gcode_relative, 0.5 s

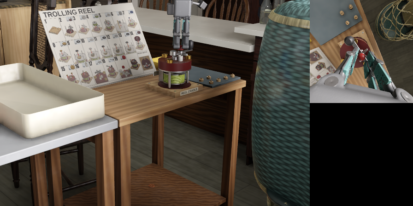R 564 -93 172, 1 0 -100, -66 75 0, 26. Camera -363 1101 473, 62 -71 -33, -75 -66 1

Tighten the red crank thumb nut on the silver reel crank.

G91 G1 X0.5 Y0.5 Z-0.4 A-0.2 B0.1 C-7.0 S12.0
